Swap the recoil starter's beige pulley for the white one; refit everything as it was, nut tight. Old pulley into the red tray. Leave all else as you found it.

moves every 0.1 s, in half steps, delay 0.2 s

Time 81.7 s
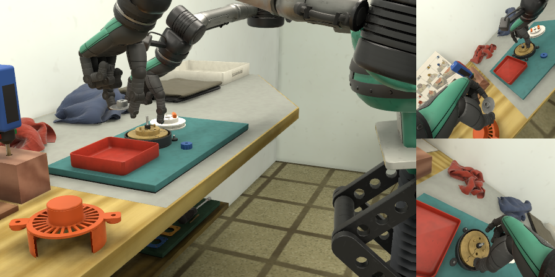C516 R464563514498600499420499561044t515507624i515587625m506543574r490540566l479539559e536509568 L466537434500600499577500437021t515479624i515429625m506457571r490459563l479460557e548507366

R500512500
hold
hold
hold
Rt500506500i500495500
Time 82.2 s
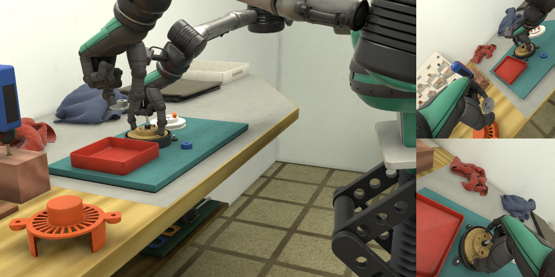C516 R464567514498600499420499560044t515506624i515587625m506543574r490540566l479539559e536511568 L466537434500600499577500437021t515479624i515429625m506457571r490459563l479460557e548507366

R502498500
Ri500495500
Rt500504500i500495500
Rt500503500i500495500
Rt500503500i500495500
Rt500498500i500495500
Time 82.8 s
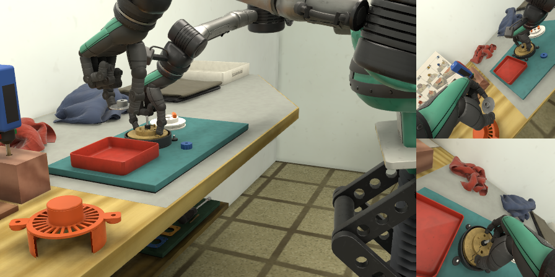C516 R464567514498600499420499560034t515512624i515580625m506543574r490540566l479539559e536511569 L466537434500600499577500437021t515479624i515429625m506457571r490459563l479460557e548507366

Rt500503500i500497500
Rt501508499i501493499m500500497r500500498l500500498
Rt501512499i501492499r500500497l501500497
R500492500t500511499m500500497
R500482500t500511499i501490499m500500497r500500497l501501497
R500470500m500500497r500500497
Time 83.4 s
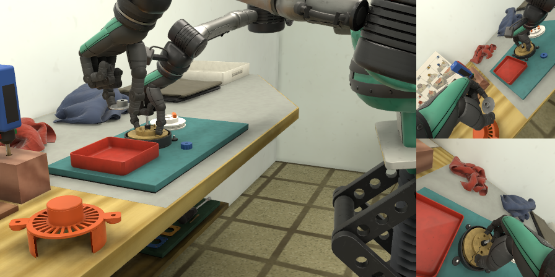C516 R464567514498600499420499560032t515514624i515578625m506543572r490540564l479539557e536510569 L466537434500600499577500437021t515479624i515429625m506457571r490459563l479460557e548507366

R502466500m500500497l500500498
R500462500m500500497r500500497l500500498
R500462500
R497460495500496500500m500500497r500501497l500501498
R495454487500494500500
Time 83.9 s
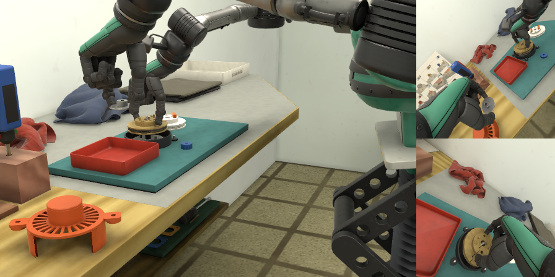C516 R464560514498600499420499560032t515514624i515578625m507543567r490540560l479540554e536507569 L466537434500600499577500437021t515479624i515429625m506457571r490459563l479460557e548507366

R487458464500490500500m500500497l500501498
R477472436500486500500t501511499m500501498r499501499
R467490411500484500500
R463506398500484500500
R465522400500484502500m500501499r500501499l500501500
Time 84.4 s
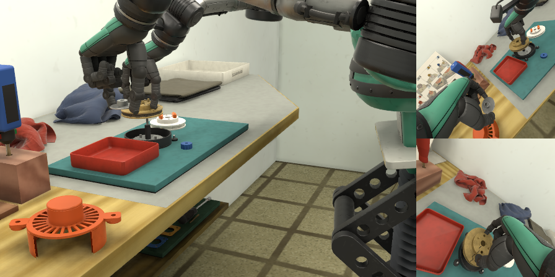C516 R461551505498600499415499553032t515514624i515578625m507544564r490541557l478541551e533503559 L466537434500600499577500437021t515479624i515429625m506457571r490459563l479460557e548507366

R469534411500484502500
R478538434500486502500
R486538460
R493528484500496502500
hold
